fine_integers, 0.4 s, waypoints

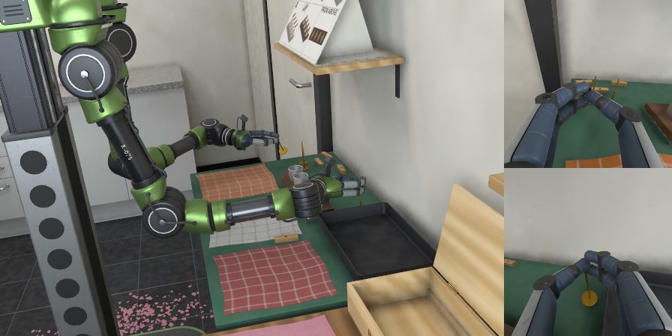R 712 -138 98, 94 30 -18, 31 -95 0, 0, tips 0 -6 143, 12 4 145, -12 4 145. L 567 325 98, 98 -5 -17, -5 -100 0, 0, tips 0 5 144, 12 -7 147, -12 -4 145. Base. Camera 260 -1405 695, 12 92 -37, 98 -16 -10
71201,-13813,9755,-22433,-3503,-18711,0,0,-553,14347,1151,360,14548,-1152,356,14492,56749,32462,9816,23781,-602,20064,0,0,543,14423,1152,-718,14668,-1152,-441,14527,0,0,0

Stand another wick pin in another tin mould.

71207,-13822,9910,-22419,-3499,-18719,26,0,-345,14322,1151,157,14467,-1151,224,14470,56752,32289,10063,23793,-447,19877,3,0,181,14266,1151,-144,14452,-1151,-332,14474,-56,33,0
